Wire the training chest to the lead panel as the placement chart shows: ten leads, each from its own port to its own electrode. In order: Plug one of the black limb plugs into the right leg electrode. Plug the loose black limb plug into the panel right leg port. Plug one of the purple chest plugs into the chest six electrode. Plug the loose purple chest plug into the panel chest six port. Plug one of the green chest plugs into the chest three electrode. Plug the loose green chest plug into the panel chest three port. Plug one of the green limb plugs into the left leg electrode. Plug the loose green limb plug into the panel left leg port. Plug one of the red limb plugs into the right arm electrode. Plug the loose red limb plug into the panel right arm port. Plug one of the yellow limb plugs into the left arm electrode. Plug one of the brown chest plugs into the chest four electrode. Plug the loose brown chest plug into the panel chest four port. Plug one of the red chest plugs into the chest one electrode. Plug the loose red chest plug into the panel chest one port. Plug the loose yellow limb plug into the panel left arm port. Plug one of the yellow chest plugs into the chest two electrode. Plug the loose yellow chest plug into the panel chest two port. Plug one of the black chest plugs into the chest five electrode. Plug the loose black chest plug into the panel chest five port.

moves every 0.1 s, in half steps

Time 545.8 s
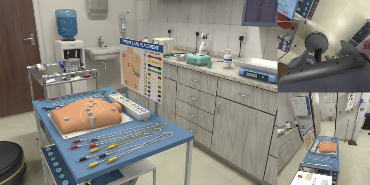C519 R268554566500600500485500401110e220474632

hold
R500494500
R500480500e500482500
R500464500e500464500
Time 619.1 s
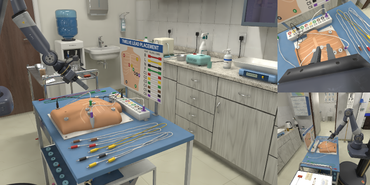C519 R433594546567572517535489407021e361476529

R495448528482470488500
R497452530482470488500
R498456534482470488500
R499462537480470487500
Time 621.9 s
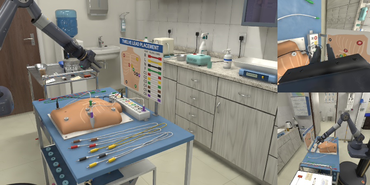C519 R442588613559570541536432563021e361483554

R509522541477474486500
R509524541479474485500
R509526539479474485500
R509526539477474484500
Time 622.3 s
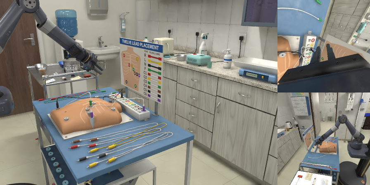C519 R443593621558570541517440578021e365490560

R509528539477474484500
R509530539477474484500
R509530539479476485500
R509532539479476483500
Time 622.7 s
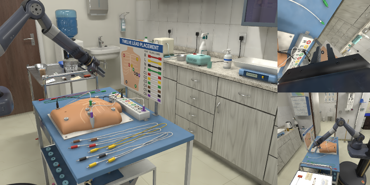C519 R446600630559570540495454589021e368497567

R509534539478474482500
R509536539478476482500
R510536537479476483500
R510540537479476483500
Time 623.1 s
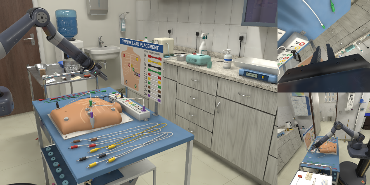C519 R448609640561569540470474592021e370507575

R510542535478476482500
R511546533478476482500
R509548531479478483500
R508552529483482486500
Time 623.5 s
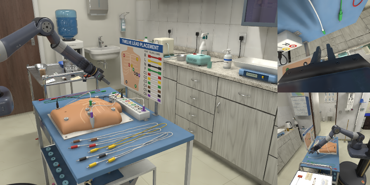C519 R450621648563567539452494588021e372519581

R507550524488488489500
R507542514493494494500
R502532507
R500516502
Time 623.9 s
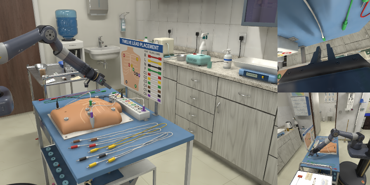C519 R451630651564567538449500586021e374530584

hold
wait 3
R501498496
hold
hold
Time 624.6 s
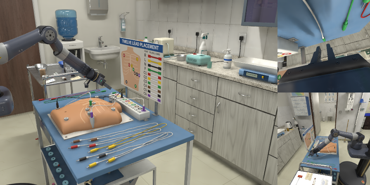C519 R451630651564567538449500586021e374530584

hold
R511504507500500498500
R525514516503500497500
R532526520506500493500
R530532520507500489500
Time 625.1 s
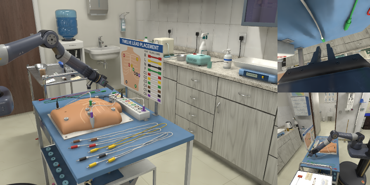C519 R455632654565565539449500586021e375538585

R520530511
R507524504
R502514500
R500512498
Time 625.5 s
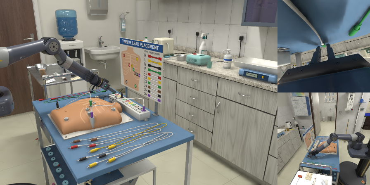C519 R459639656567562540449500586021e376546586

R500506498
R499504498500502500479
hold
hold
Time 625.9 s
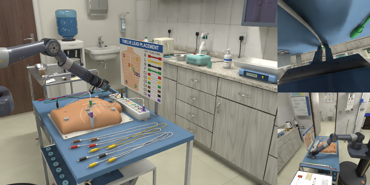C519 R459640656568562540449500586013e376547586

R498500500
hold
hold
hold
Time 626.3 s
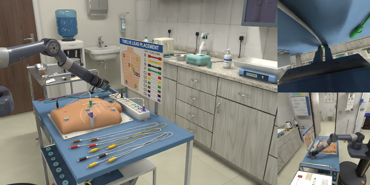C519 R459640656568562540449500586011e376547586

R490482489
R484462480497500503500
R487440470499504506500
R491436461504510509500
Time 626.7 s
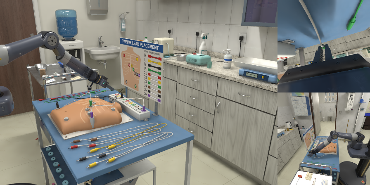C519 R456631652567564538451499587011e375537585

R495442460511518513500
R501452463519524515500
R502460466521528515500
R504462466521528515500
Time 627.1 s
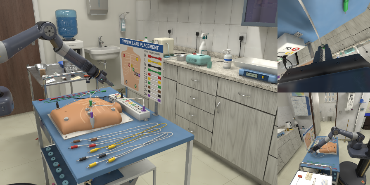C519 R457621644566566535469482593011e375524581

R506466468521528515500
R508466467521528515500
R510466467521528513500
R510468467523528514500
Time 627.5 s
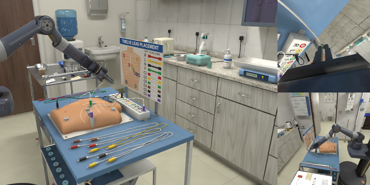C519 R459614638566568532492464593011e375517577

R510472467521526513500
R510472467522528511500
R512472468522528511500
R512472468522528511500
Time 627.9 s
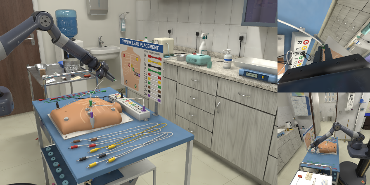C519 R461608631566569530515449585011e375511573

R512476466522528511500
R514476468524528512500
R514476466524528512500
R514476466522528511500
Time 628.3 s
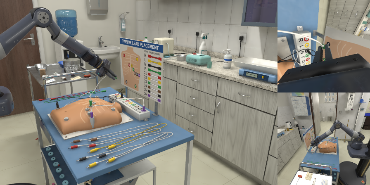C519 R465603624566570528537438569011e376507568

R512480468522528511500
R514480466522528511500
R517480465522528509500
R517482465524528510500
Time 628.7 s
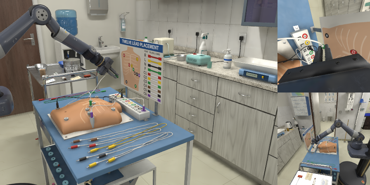C519 R468600618566571526553432551011e376504564

R514484466522528509500
R516484467522528509500
R516486467522528509500
R517486465522528509500
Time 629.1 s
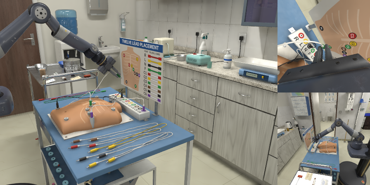C519 R472597610566571524568430523011e378502561

R517488465524528510500
R517488463524528510500
R519490463522530509500
R519492465523530508500
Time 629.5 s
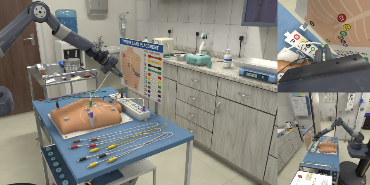C519 R476595603566572522575434494011e379501557

R519496463523528508500
R517496463522528509500
R519498463524528510500
R519502463523528508500
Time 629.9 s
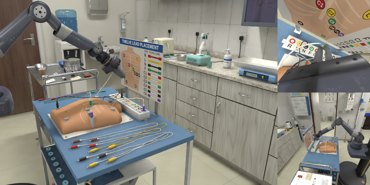C519 R480595595565573521575442467011e381501553

R519506463523528508500
R519506465522528509500
R519508463522530509500
R519514465522528509500
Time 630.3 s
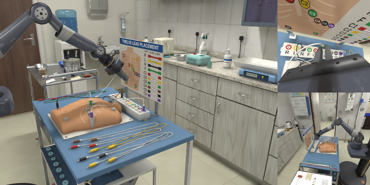C519 R485597587565574519568455442011e384502550

R518520467522528509500
R518522467523528508500
R516524469523528508500
R515530471524528510500
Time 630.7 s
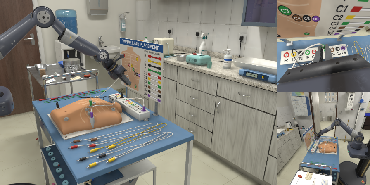C519 R488602581564575518558470424011e388506547

R514532477524528510500
R514538477524528512500
R511540480522528511500
R510544484522526509500
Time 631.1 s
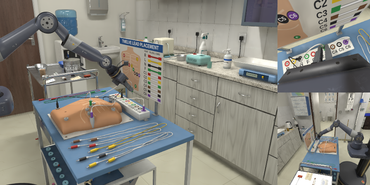C519 R492611576561577518539491408011e392512545

R507548487519522509500
R506550491513516507500
R503542495505508505500
R500532498
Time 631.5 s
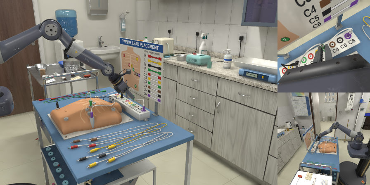C519 R493621575559579519530500405011e396520545

R500516500
R500504500500500500500
hold
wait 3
R498498501
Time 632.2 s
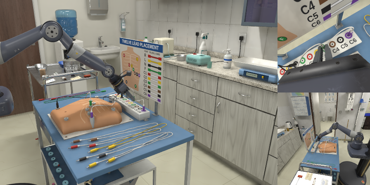C519 R494623575559579518530500405011e397522545

hold
hold
hold
R499498506
R500500510
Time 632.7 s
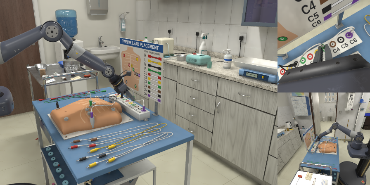C519 R493623576559579518530500405011e397522545

R498508508
R498514501
R498512500
R500508498
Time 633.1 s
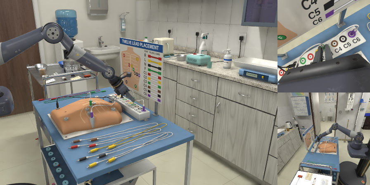C519 R493625577559579518530500405011e397525546

R499504496
R498500493
R496498491
hold
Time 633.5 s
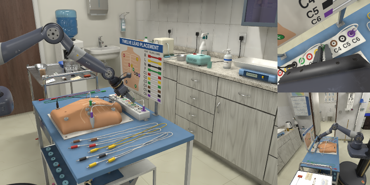C519 R493626576559579518530500405011e397525546

R497496495
R499498498
R500502500
R500506500
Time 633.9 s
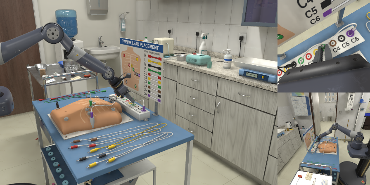C519 R493626575559579518530500405011e398525545

R500506500
R499508498
hold
hold
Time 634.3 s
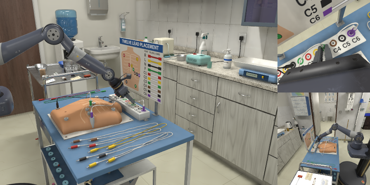C519 R493627576559579519530500405011e398526546

hold
hold
R499518498
R499534498
R497534497
